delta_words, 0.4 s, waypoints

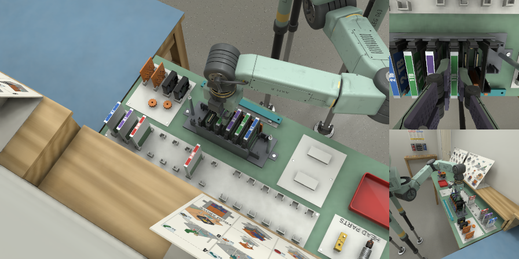R -11 1031 478, -1 100 -1, -86 0 52, 9. Base. Camera 1146, -8 92 39, 100 9 0

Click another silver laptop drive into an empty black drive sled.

R up 5 tipaway 0 close 9
